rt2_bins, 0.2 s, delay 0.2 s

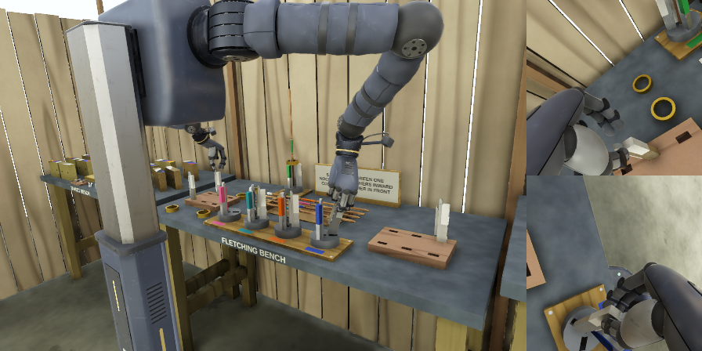R 351 -296 908, 21 41 -89, -75 -51 -41, 6, tips 15 36 124, 24 57 125, 6 56 125, -11 42 56, -22 42 51. L 481 400 918, 0 0 -100, -100 -6 0, 23, tips 15 -28 124, 24 -66 126, 6 -65 125, -10 -41 66, -21 -39 60. Base. Camera -421 -744 1221, 70 67 -24, 68 -73 -6

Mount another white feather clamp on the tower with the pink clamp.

0 131 127 128 121 138 128 255 128 128 128 128 128 128 128 128 128 128 128 128 128 128 128 128 128 122 128 128 128 223 128 127 128 128 129 128 128 130 128 128 128 128 128 128 128 128 128 128
